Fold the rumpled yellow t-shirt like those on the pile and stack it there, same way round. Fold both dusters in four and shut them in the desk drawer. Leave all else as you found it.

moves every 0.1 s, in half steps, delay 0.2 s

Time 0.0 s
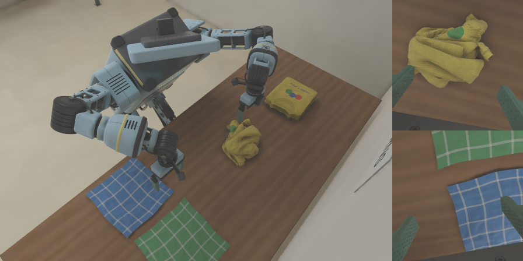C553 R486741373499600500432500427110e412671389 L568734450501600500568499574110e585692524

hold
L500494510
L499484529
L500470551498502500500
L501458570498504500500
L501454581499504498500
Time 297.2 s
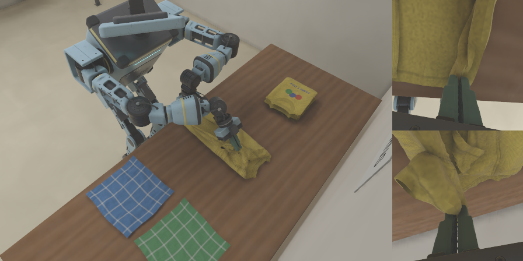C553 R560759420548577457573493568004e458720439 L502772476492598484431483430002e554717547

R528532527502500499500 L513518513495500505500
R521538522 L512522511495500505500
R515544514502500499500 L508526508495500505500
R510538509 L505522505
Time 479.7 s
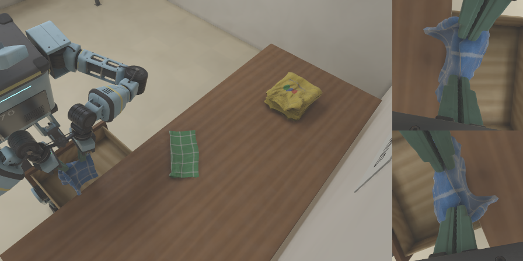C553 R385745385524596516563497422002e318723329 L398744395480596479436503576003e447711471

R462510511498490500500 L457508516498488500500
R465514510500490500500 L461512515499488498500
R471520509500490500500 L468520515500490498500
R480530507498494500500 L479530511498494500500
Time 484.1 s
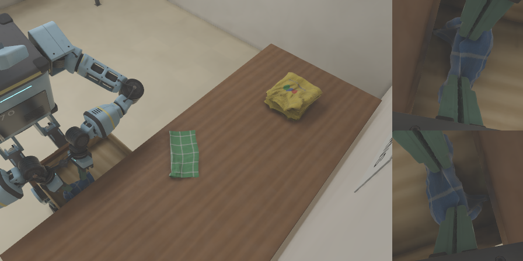C553 R377788384531595509568484429002e298744334 L390787397493594468424516563003e439733477

R484520515 L484518517
R484520515502498500500 L484520517501500502500
R484520515 L484522515
R484522515501500502500 L484522515
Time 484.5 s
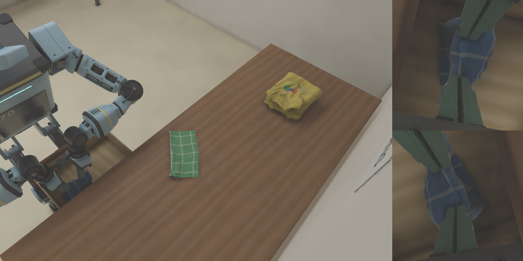C553 R374792388531595509568484429002e296746335 L386791400493594468424516563003e437736479

R484520515 L484520515
R484520515 L484520515502502500500
R484522515 L484520515
R484522515 L484520515
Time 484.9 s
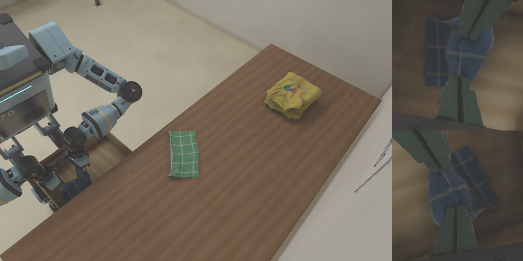C553 R370797391530595510569486429002e293748337 L382796404492595469424514564003e435739481

R484522515501498502500 L484520515
R484520515 L486522515501500502500
R485520513 L486522515
R485522513 L486522515e495506505
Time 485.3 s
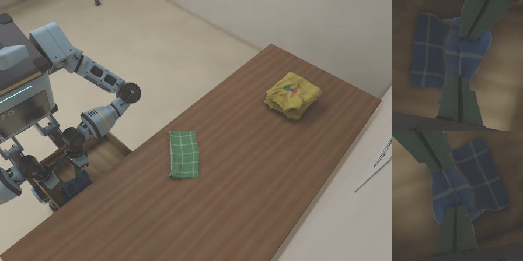C553 R367801394529595511569487429002e291751339 L379801407491595469425514564003e433742482

R484522515 L484520515
R484522515 L484520515
R484522515501500502500 L484520515502500500500
R485520513e495504503 L484520515
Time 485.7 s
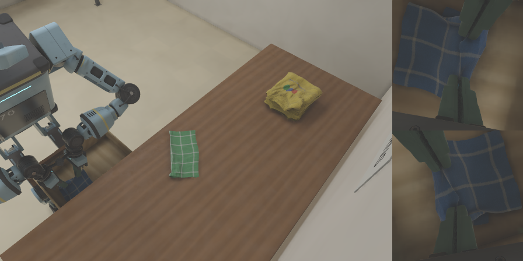C553 R363806398529595511569487429002e289753341 L375805410490595470425513565003e432744484

R484520515 L486522515501500502500
R485520513 L486520515
R487518511 L489516512
R492512508 L492512508
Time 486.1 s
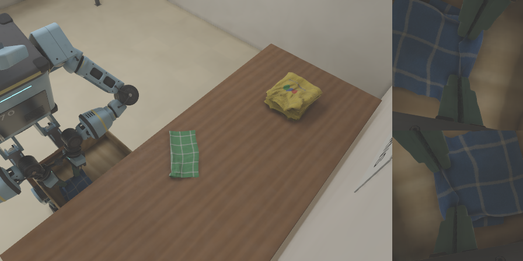C553 R360811401528595512570488429002e287754342 L372810413489595471425511565003e430747485

R495506503501500502500 L495508505
hold
hold
hold
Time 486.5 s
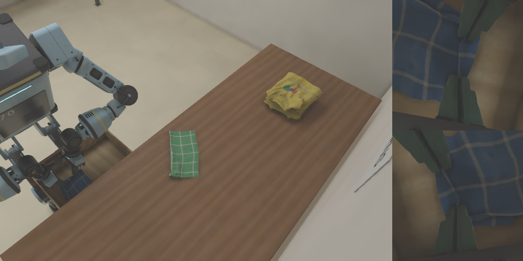C553 R358812402528595513570489429002e286755343 L370812414489595470425511565003e429748486

R500502500
R500498500 L504500501
R500494500500500500510 L504494501502500499510
R500492500 L501492502502500499509
R500492500500500500518 L500492502500500500521
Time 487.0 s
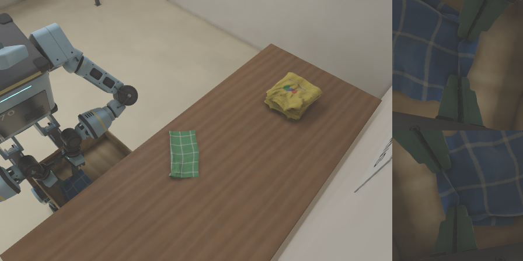C553 R358812402528595513570489429006e286755343 L370811415489595471425511565003e429748486

R498492501 L497494503
R495492505 L497492503500500500523
R494488507 L495488505
R494484507500498500504 L495484505500500500506
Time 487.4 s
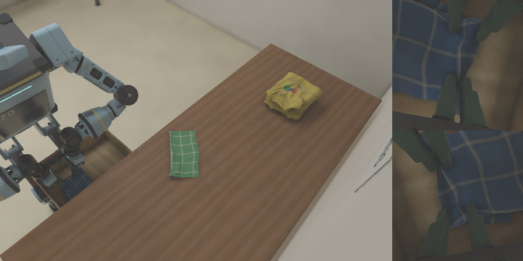C553 R358810403528595513570489429024e286755343 L370809415489595471425511565022e429747486

R497470503 L495470503
R500458500 L500458500
R503454495 L507454498
R507452487500500500505 L514452495500500500505
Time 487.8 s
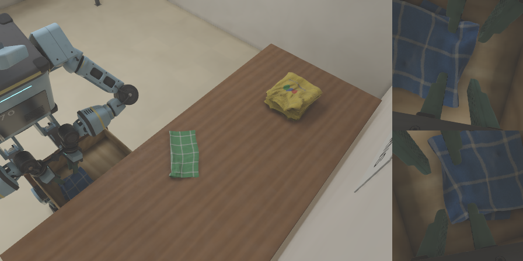C553 R357804403527595513570489430028e287754342 L369803416489595471425511565028e430746486

R511440480 L523438491e526466488
R515428473500500500508 L532426487500500500503
R516426469499500504500 L541422485502502500500
R514434466496500507511 L546426487504502501504
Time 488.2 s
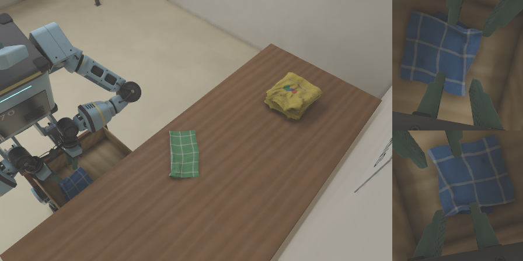C553 R359790399528595513570489430041e290749338 L374789414489595471425511565036e436739484

R513440462495500511500 L553432486505502503500
R514448458496498516511e539460475 L559436486507502504504
R515452456496498517500 L563438485508502502500
R513454454494498515512 L565438485508502502504
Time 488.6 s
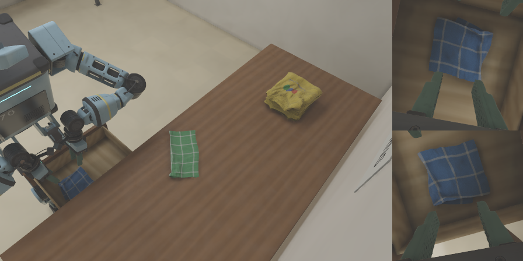C553 R362777391520597510571493430063e298742332 L385774411487596475426507566044e442728484

R513454454494498515500e532454479 L565438485509502504500
R512456458494500515505e533438473 L563442485507502504500
R510462465495500513500e527434474 L550452488505502503500
R507474473496500509500e517446480 L537466492
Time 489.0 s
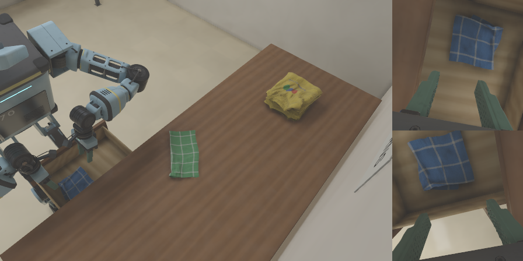C553 R366766380507600506572499431080e305731327 L401759407484597481427501568048e447717485

R503488486e509470488 L519482496502500500500
R501498496500500502500 L505496497502500500503
hold
hold
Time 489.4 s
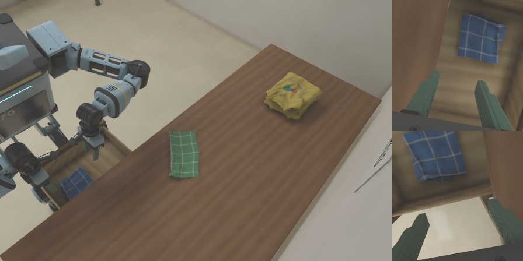C553 R366763377504600505572501431080e308724324 L405756407483597483427499568051e448714485

hold
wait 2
R495514511498500500496
R491530527494500499488
R486546542493500496500
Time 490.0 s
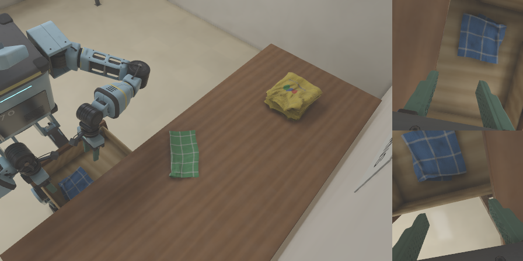C553 R366764378504600504572500431079e308724325 L405756407483597483427499568051e448714484

R481558551491500496491
R480566555488500497500
R480566555488500497495
R482568549491500496500
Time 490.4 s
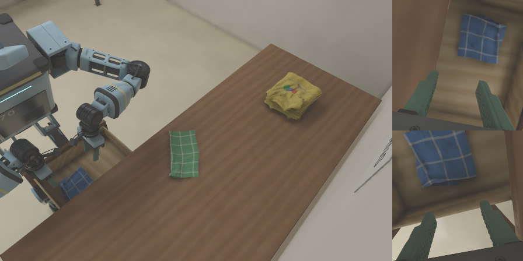C553 R362778390506600496572492432054e312732331 L404756407483597483427499568051e448714484

R485574544493500496500
R487580536
R489578530
R490564522
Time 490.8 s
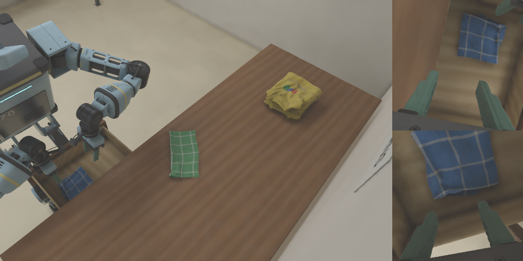C553 R359793398508599491572488432054e313742338 L404756407483597483427499568051e448714484

R494548515
R499524506
R498508501
hold
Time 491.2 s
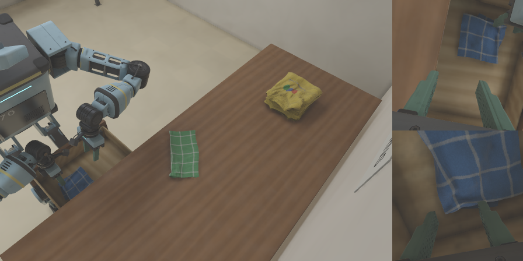C553 R357804402508599491572488432054e311747342 L404756407483597483427499568051e448714484

hold
R500506500
R498512500501500502503e500498498
R496522499e498498500
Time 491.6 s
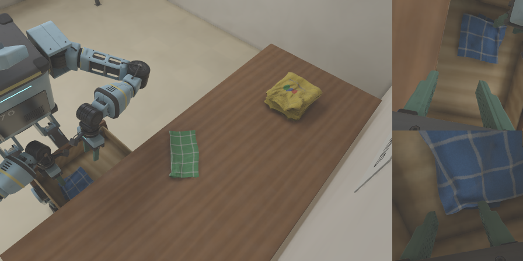C553 R357804402508599491572488432054e311747342 L405756407483597483427499568051e448714484

R497528497501500502500
R496530499503500503500
R498528500
R499524498
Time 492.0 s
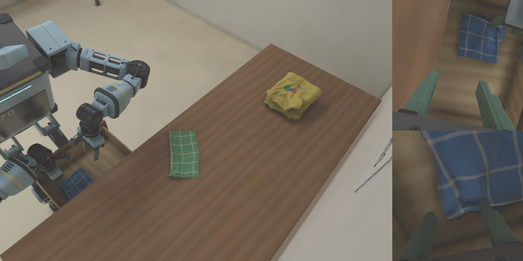C553 R356810402506600493572491432057e309748342 L404756407483597483427499568051e448714484

R500518498
hold
hold
hold
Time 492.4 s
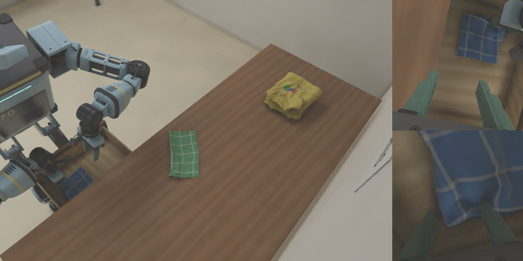C553 R356814401506600493572491432057e308749343 L405756407483597483427499568051e448714484

hold
R498500501501500502491
R497500503503500503483
R497500503503500503500
R495500503503500505490
R495500505503500505490
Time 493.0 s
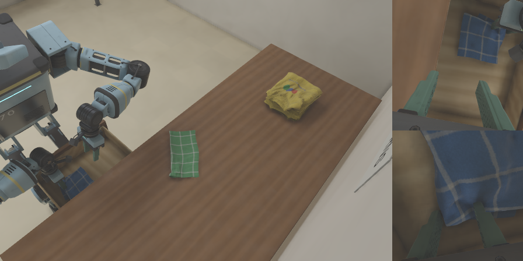C553 R356814402505600495573493432040e308749343 L405756407483597483427499568051e448714484

R495500505503500503490
R495500503503500503490
R495500503503500503494
R497500505503500505500
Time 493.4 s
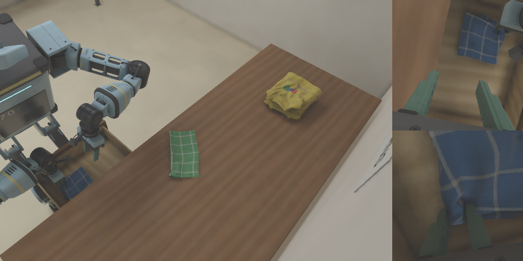C553 R355813403502600497573497431020e308749343 L405756407483597483427499568051e448714484

R495500505503500505493
R495500505503500503493
R495498505503500503495
R497498503503500503495
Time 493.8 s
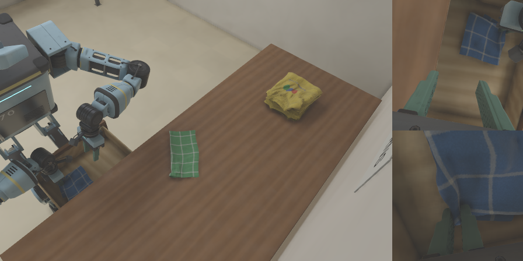C553 R354813404499600500573500431011e308749343 L405756407483597483427499568051e448714484

R500500502503500503495
R500500500
R500500500501500502500
hold
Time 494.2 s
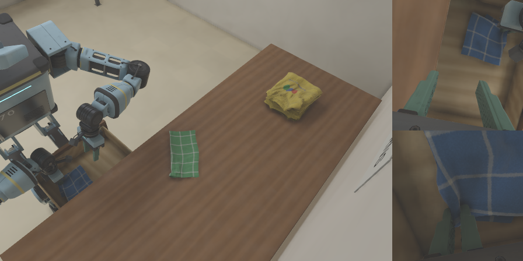C553 R353813404497600502573504431009e308749343 L405756407483597483427499568051e448714484

R500500500
hold
hold
R503500497497500497500
R506500493493500494500
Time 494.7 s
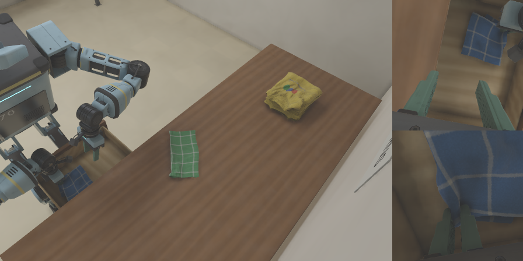C553 R353813404496600503573505431009e308749343 L405756407483597483427499568051e448714484

R510500492492500490500
R513500489489500487500
R513500487487500487500
R513500489487500487500
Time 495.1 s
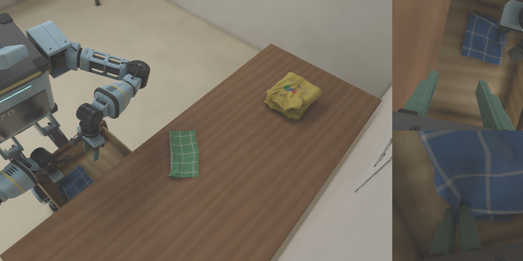C553 R355813403502600497573497431007e308749343 L405756407483597483427499568051e448714484

R513500491487500487500
R513500491489500487500
R511500490489500487490
R511498490487500487500
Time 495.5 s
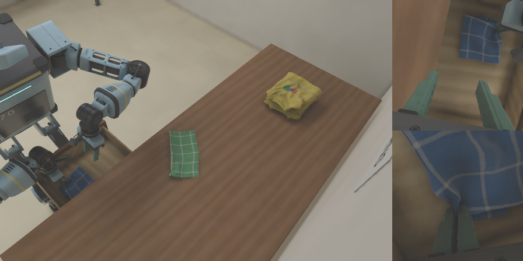C553 R358813400512598487572483432004e309749343 L405756407483597483427499568051e448714484

R510500492487500487500e510500502
R510500492487500487500
R508498492490500489500
R507498496494500492516
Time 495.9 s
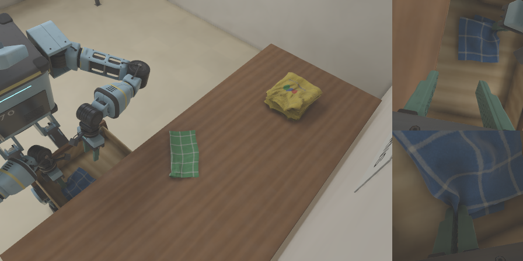C553 R360813398522595478569469435004e310749344 L404756407483597483427499568051e448714484

R502498499
R498496501498500500527
R493494504
R491494510500500500504
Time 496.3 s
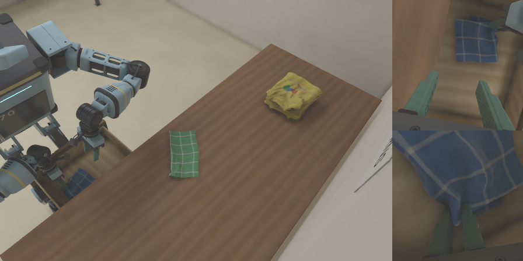C553 R361812397526593474568463436026e310750344 L405756407483597483427499568051e448714484

R489488512
R487480511501500502504
R487470511510500511500
R489464512520500521500
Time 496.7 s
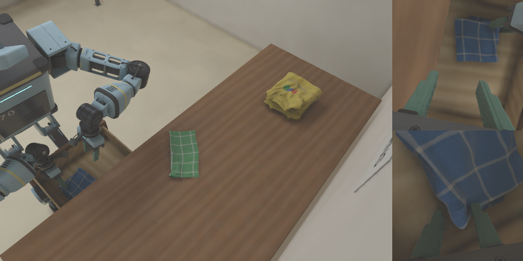C553 R359810399526593474568463436040e310750345 L405756407483597483427499568051e448714484

R495460505521500524500
R502462499520500521500
R503478497
R502494499503500503500
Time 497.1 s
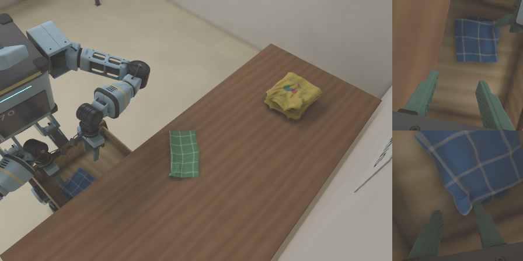C553 R357802401512598487572482433040e311747342 L405756407483597483427499568051e448714484

hold
R500500500
R500500500500502500500 L501500502500500500497
R504496499500508498500 L507496506
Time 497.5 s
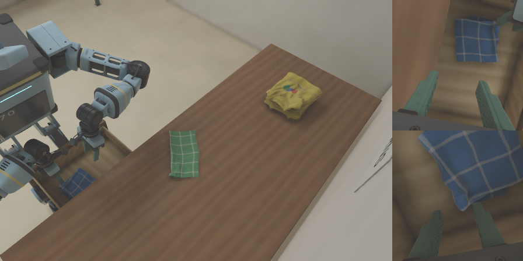C553 R358800401509599490572487432040e311746341 L404756407483597483427499568051e448714484

R511492498503516497497 L516494510500500498500
R515488496503524495500 L527490515
R520486495504530493500e500502502 L534486521502500499496
R522484495504534491500 L538486522502500499500
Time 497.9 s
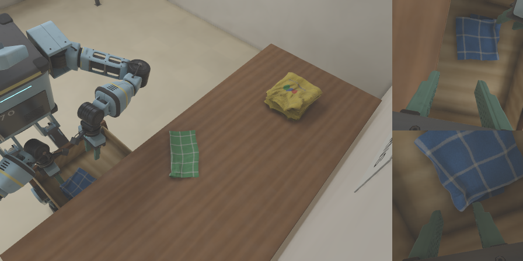C553 R359799401510599491566487426037e310747342 L407755408484597483427500568048e448713488

R522484493504536491500 L536486521502500499497
R522486493506536493500 L534486521
R522488493506534491497 L534486521500500498500
R522494495505534489500 L531490516
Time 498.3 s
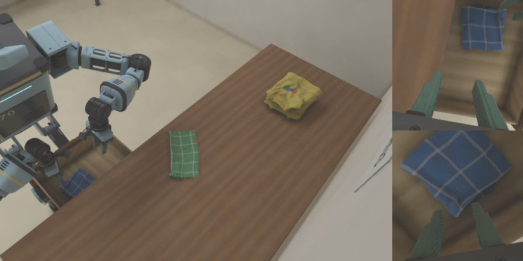C553 R364795399514599491543486411037e310749343 L415752413484598485427499568041e449710494

R524498494503534488500 L526492512
R526504494503532486500 L520494509
R524510494504530484500 L515498506500500500496e500490508
R524512494504532483500 L514498503
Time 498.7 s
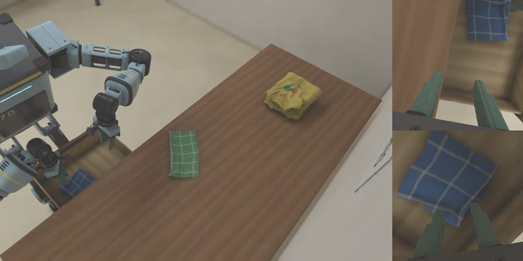C553 R369794398519598490518486403034e309752346 L421749416485598485427500568041e449708499

R524512494504532483497 L512498503500500502500
R526512494504532483500e493512513 L512498503
R526512494502532482500 L514498501
R524512494502530482500 L514498501498500500500
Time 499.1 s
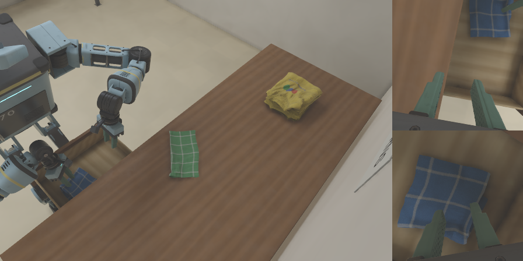C553 R375797396529595487492489401031e306755349 L424749417484598484427499568037e449707500

R525512492504530483500 L512498503498500501497
R525510492504532484500 L512498503
R522512493504532484500 L514498503
R518510494503524486500 L512500503
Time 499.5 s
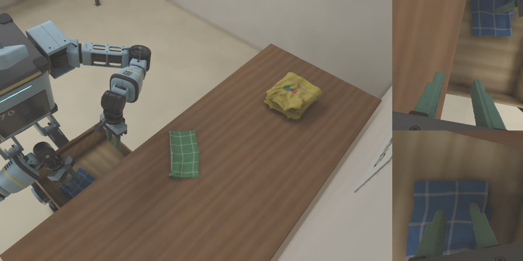C553 R380800395537591481467494406031e304759353 L427748418483597483427499568034e448706502

R514506495502516490500 L506500501
R507502498501510494500 L502500500
hold
R500500500
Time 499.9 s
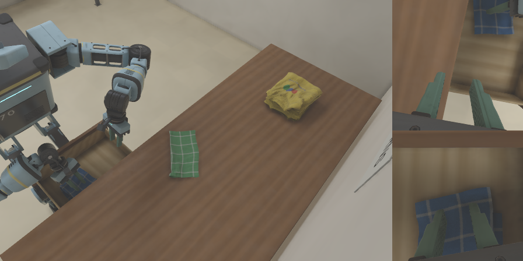C553 R384801394541588477451500413031e303761357 L429748418483597483427499568034e448706503

hold
R502502500
R505506497
R509512496
R514522493
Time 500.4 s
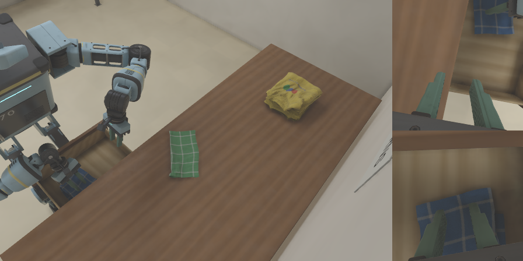C553 R384802394541588476451500413031e303761357 L429748418483597483427499568034e448706503

R516528492e508498500
R516532492e508498500
R514530493
R509526496
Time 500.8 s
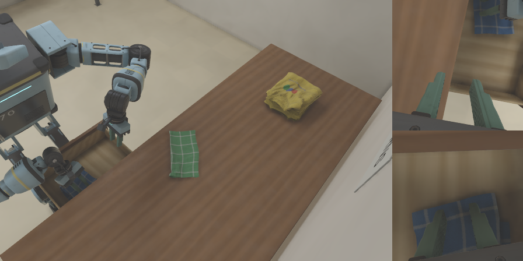C553 R388808392541588476451500413031e305761357 L429748418483597483427499568034e448706503

R505520497
R500510498
hold
R500500500
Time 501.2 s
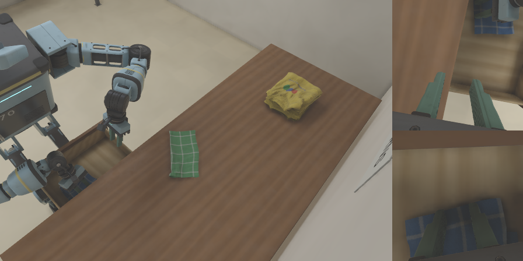C553 R389812391541588476451500413031e305761358 L429748418483597483427499568034e448706503

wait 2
R500504500
R500506500
R500506500
R500506500500500500491
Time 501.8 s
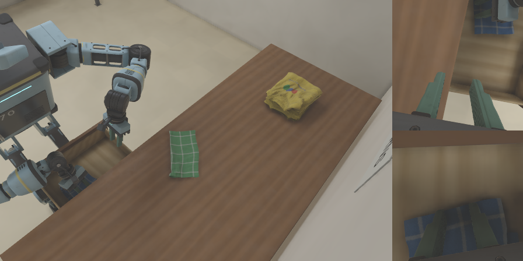C553 R389813391541588476451500413031e304762358 L429748418483597483427499568034e448706503

hold
R498504500
R498504500
R500506500500500500490
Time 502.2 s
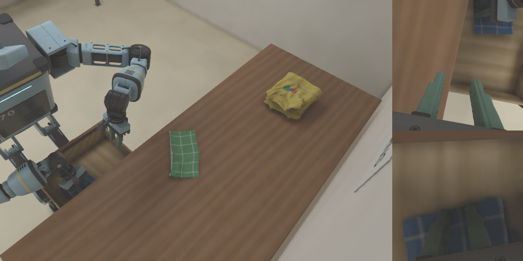C553 R389814391542588476451500413022e304762358 L429748418483597483427499568034e448706503

R500508500500500502490
hold
R498506500500500500500
R498506500500500500494
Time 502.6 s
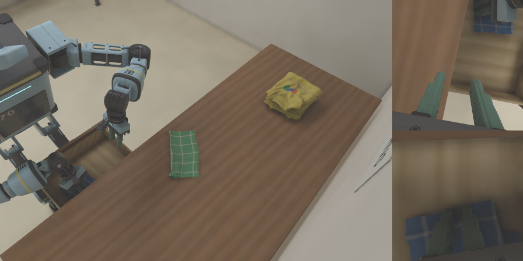C553 R389814391541588476451499413013e304762359 L429748418483597483427499568034e448706503

hold
hold
hold
hold
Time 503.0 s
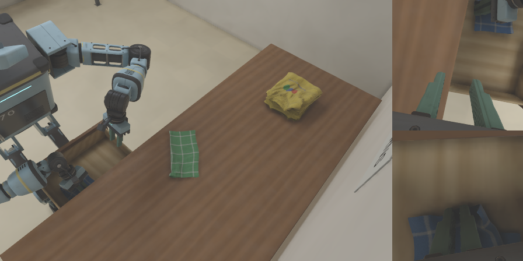C553 R389814391542588476451500413008e304762359 L429748418483597483427499568034e448706503

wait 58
R498504500
hold
R500502498
hold
hold
R498500500
R498494501
R497488503
